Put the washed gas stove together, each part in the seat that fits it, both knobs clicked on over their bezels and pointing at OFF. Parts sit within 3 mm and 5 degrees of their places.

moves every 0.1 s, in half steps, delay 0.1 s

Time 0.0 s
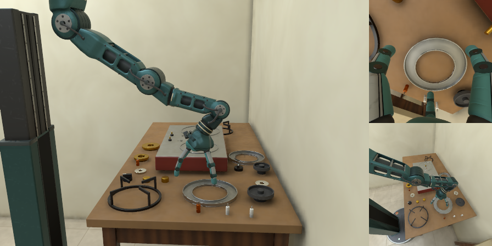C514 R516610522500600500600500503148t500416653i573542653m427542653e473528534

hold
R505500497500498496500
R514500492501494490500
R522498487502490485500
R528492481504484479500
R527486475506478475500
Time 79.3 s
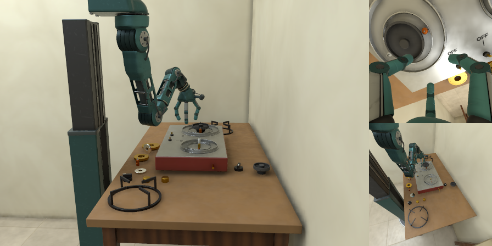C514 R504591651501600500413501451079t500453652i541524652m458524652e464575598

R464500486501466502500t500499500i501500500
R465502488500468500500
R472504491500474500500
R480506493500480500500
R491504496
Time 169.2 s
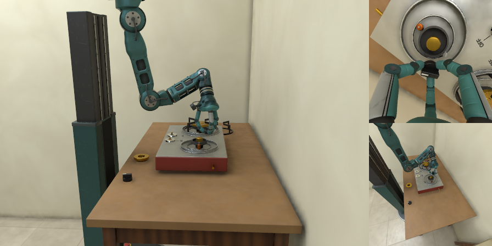C514 R526591600501600500473500596029t500477651i518511652m479512652e460558603

R450496548500464500500t500518492i473487484m528485483
R449496547500464500500i473487484m528485483
R449498547501464502500t500521489i469485480m531483479
R449498547501464502500t500525487i466483476m534481476
R449500547503462501500t500519491i472487483m529485482
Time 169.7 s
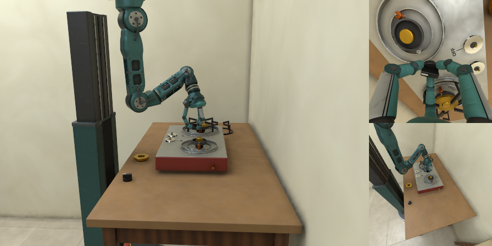C514 R512590613500600499442501582029t500477651i518511652m479512652e447558599

R449502547503462501500t500521489i469485480m531483479
R449506547500464500500t500524488i466484477m534481476
R449508547500464500500t500527485i463482473m537480472
R449510547501464502500i463482473m537480472
R449512547501464502500i463482473m537480472
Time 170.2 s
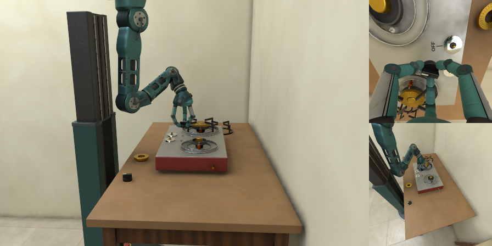C514 R498591626501600499418501557029t500477651i518511652m479512651e441558591

R450518546503466501500i463482473m537480472
R453524542503468501500i463482473m537480472
R462530534501474502500i463482473m537480472
R475530524501482502500i463482473m537480472
R488520512t500524488i465484476m535481475
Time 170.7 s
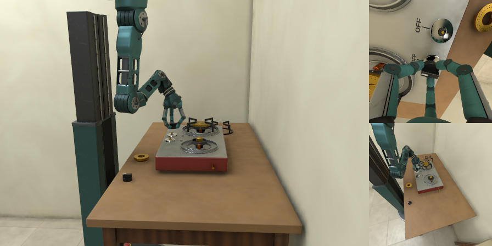C514 R487597636500600500405501532029t500477651i518511652m479512651e442557585

Rt500518492i472488483m529485482
Ri472488484m528485483
Ri472488484m528485483
R500500500500498500500i472488484m529486483
R502504499i472488483m529486482
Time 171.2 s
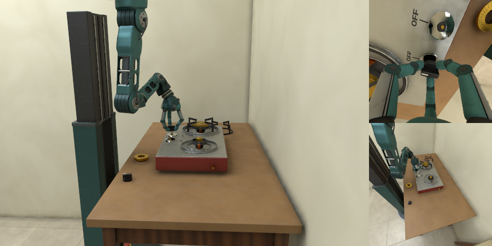C514 R486599637500600500405500530029t500476651i519511652m479512652e442557584

R501506497500498500500i472489483m529486482
R501508497500498500500i472489483m529486482
R502510499i472489483m529486482
R500510500i472489483m529486482
R500510500i471489483m529486482
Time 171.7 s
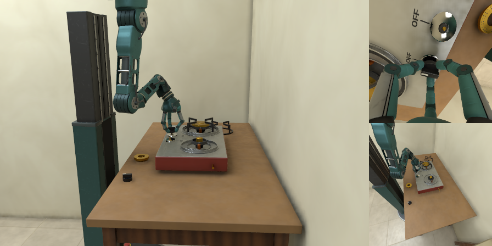C514 R486601637500600501404500529029t500476651i518511652m479512651e441556584

R500512500t500521489i468487480m532484479
R500514500t500524488i465485477m535482476
Rt500527486i463483473m538480472
R501502497t500522489i468487479m532483478
Rt500518492i472489484m529486483
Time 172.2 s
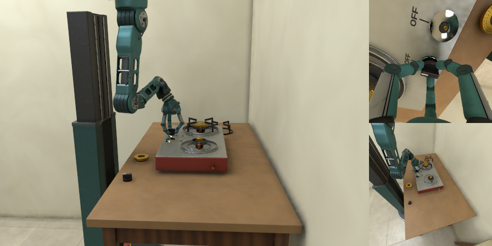C514 R486603637500600501404500529029t500477651i518511652m479512651e441556583

Rt500519491i470488482m530485481
Rt500524488i465485477m535482476
Rt500527486i463483473m538480472
Ri463483473m538480472
Ri463483473m538480472
R500502500i463484473m538480472
R500506500i463484473m537480472
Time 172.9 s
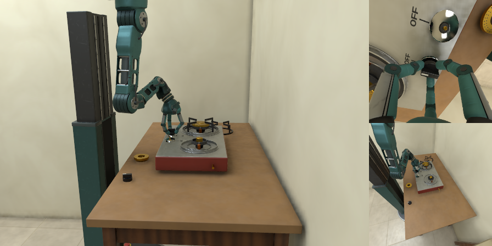C514 R486603637500600500404500529029t500477651i518511652m479512651e441556583

R499510498i463484473m538480472
R499514498i463484474m538480472
R500516500i463484474m537481473
R500520500i463484474m537481473
R501522497t500528484i465480473m535480475
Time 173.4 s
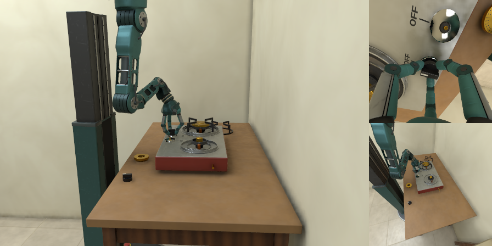C514 R486604637501600501404500529029t500477651i518510651m479512651e441556583

R501526497
R499530498
R503500501498500501500
hold
hold
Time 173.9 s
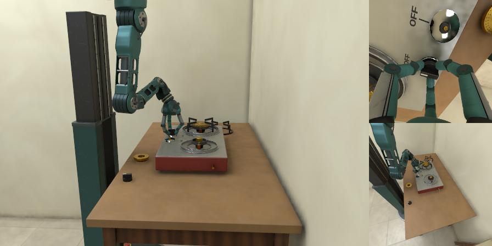C514 R486604637500600501404500529029t500477651i518510651m479512651e441556583

R500502500
hold
hold
R500502500t500519491i476486485m525486486
Rt500504499i494496498m507496498
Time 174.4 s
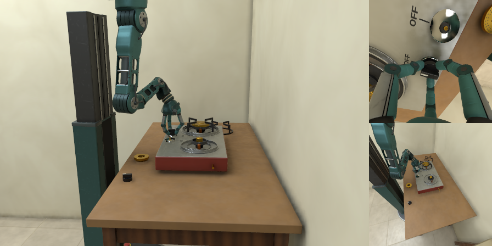C514 R486604637500600501404500528029t500477651i518510651m479512651e441556583

Rt500499500i500500501m500500501
R499502498t500499500i501500500m499501500
Rt500499499i501500499
Rt500499499i501501499m499501499
R500500500t500497500i503502500m497502500
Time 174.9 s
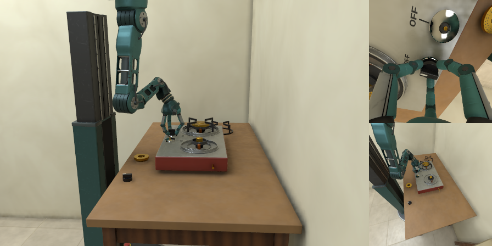C514 R486604637500600501404500528035t500474651i520512651m476514651e441556583

Rt500496500i503502500
Rt500498500i502501500
R500496500t500499500i504502500
R500478500t500499501i505503501m499501501
R502458499t500498501
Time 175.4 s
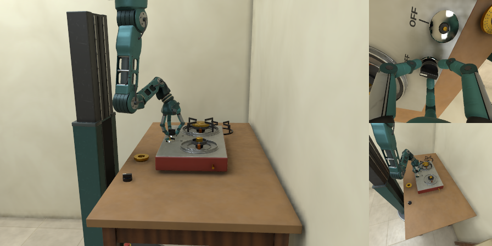C514 R486602637500600500404500529042t500470651i525514651m474515651e441556583

R508454490500506500500t500498501i503502501m499501501
R515462477498512501500t500496501i503502501m497502501
R526472457498522501500
R536480439500530500500m498501500
R540486430500536500500
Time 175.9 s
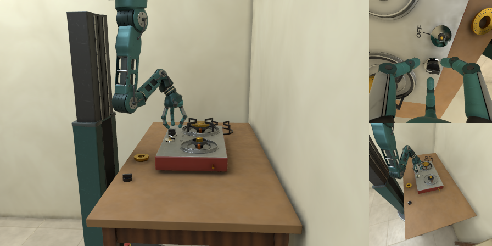C514 R492593627500600501411500546051t500466653i529517652m471517653e438556585

R537490429500538500500
R534494431499538498500
R530498433497538499500
R527500435497538499500
R524500435499538498500
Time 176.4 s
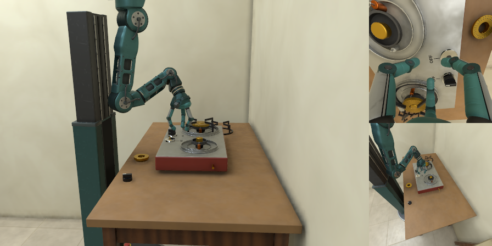C514 R500591609500600501432499574051t500466653i529517653m471517652e434557591

R521500437499538498500
R516502437498538501500
R511502440498538501500
R507504442497538499500
R504504444497538499500
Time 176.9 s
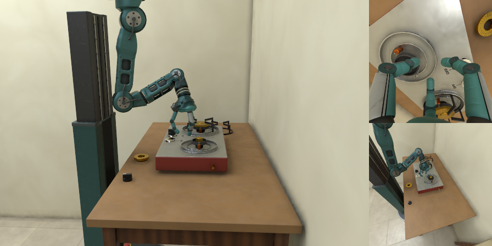C514 R503592594500600500459500591051t500466653i529517653m471517652e436557598

R501504446500538500500
R496504446500538500500
R493506449497538499500
R489506451497538499500
R483508452498538501500
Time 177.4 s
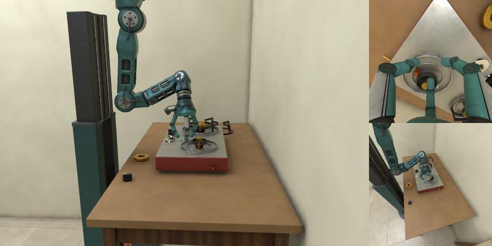C514 R502593580501600500493500600051t500466653i529517653m471517652e439558601

R480508454500538500500
R476508456500538500500
R472510456498538501500
R468510458498538501500
R465510460498538501500
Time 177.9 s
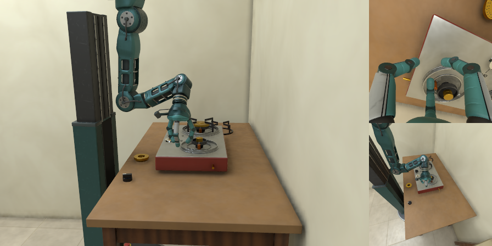C514 R495596568500600500529500596051t500466653i529517653m471517652e440558603

R460510463498538501500
R455512464500538500500
R452512466500538500500
R451512469498538501500
R449512472498538501500
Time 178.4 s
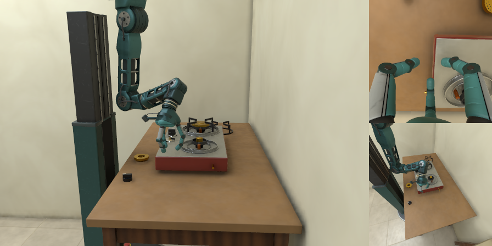C514 R483599558501600500560500580051t500466653i529517653m471517652e440558606

R448514475500538500500
R447514478500538500500
R447514478499538503500
R446516479499538503500
R442516481498536501500
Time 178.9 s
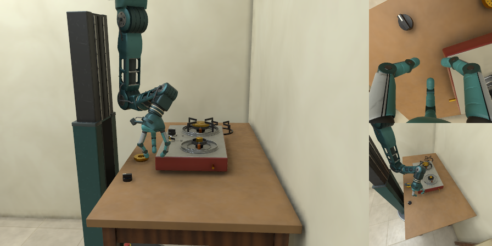C514 R469603552500600500584500554051t500466653i529517653m471517652e441557610

R440518485498536501500
R438520486501538502500
R437522484501538502500
R435526485498538501500
R437532488498534501500
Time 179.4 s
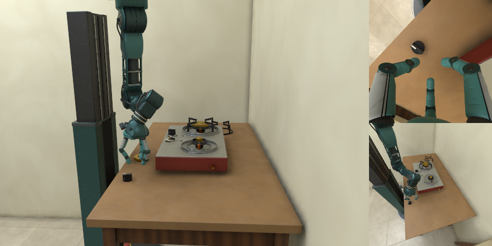C514 R451610548501600500598499518051t500466653i529517653m471517652e444557612

R452536494498526501500
R471534494499516503500
R486522497501508502500
hold
R500500500
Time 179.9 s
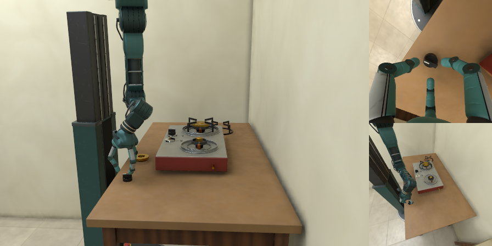C514 R445615547500600500600500508051t500466653i529517653m471517652e446558612

hold
R501504502
R499518503
R498534501t500503500i497499500m502499500
R500540500t500506500i496497500m504497500
R500538500
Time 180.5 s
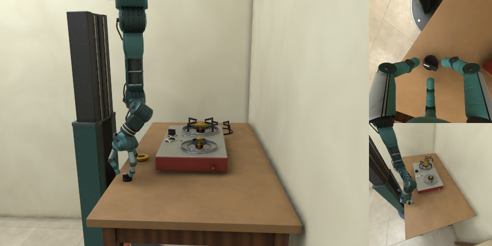C514 R445620547500600500600500508049t500467653i528516653m471517652e446558612

R500524500t500506500i496497500m504497500
Rt500506500i496497500m504497500
Rt500505500i496497500m504497500
Rt500506500i496497500m504497500
Rt500503500i495497500m505497500
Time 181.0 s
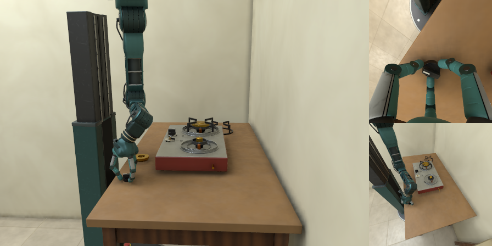C514 R445624547500600500600500508034t500476653i522513653m477513653e447558612

Rt500507497i492495496m508495496
Rt500518491i477487487m523487487
Rt500529483i465480474m535480475
R500496500t500530482i464479472m537479472
R500478500
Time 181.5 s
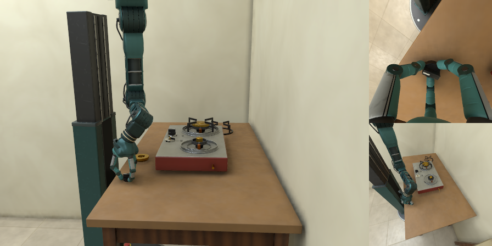C514 R445624547500600500600500508029t500479651i520511651m479512652e446558612

R500456500i465480474
R500432500
R500420500
R500428500
R500446500
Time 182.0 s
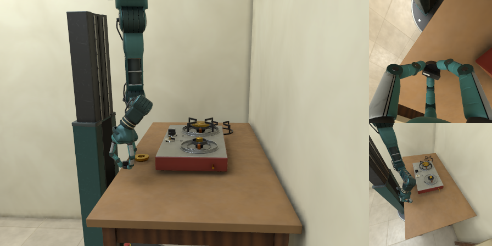C514 R445607547500600500600500508029t500480651i520511651m479512652e446558612

R500470500
hold
hold
hold
B497500503
B487500510
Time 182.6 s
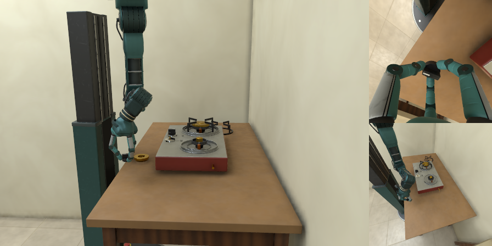C514 R445604547500600500600500508029t500480651i520511651m479512652e446558611

B472500520
B458499529
Rt500528484i465481475m537479472 B447498537
R489498502i465481475 B441498542
Ri465481475 B439498543
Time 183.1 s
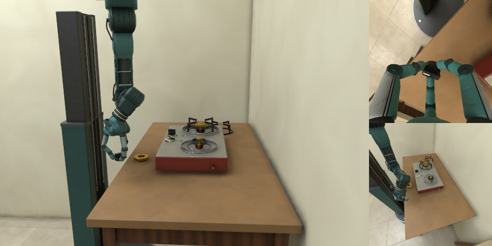C514 R431604551500600500598500519029t500480651i520511651m479512652e423558616

R502500499i465481475 B441498543
Ri464481475 B447498540
Ri464481475 B456499534
Ri464482475 B468499524
Ri464482475 B482500513
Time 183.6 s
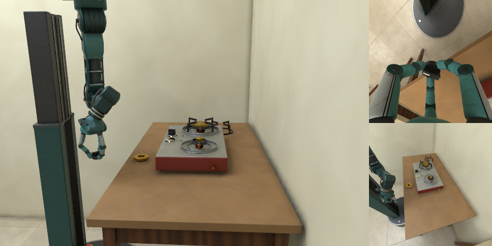C514 R410604554500600500595500532029t500479651i520511651m479512652e395558617

Ri464482475
Ri464482475
Ri464482474m538479471
R502500499i464482474m538479471
Ri464482475m538479471
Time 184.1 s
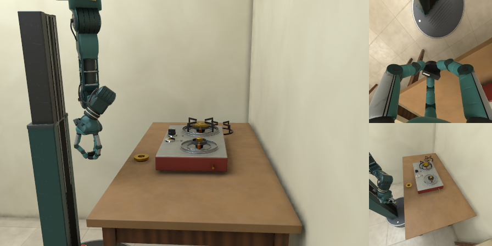C514 R410604554500600500594500533029t500479651i520511651m479512652e394558617

Ri464482475m538479471
Ri464482475m538479471
Ri464482475m538479471
Ri464482475m538479471
Ri464482475m538479471
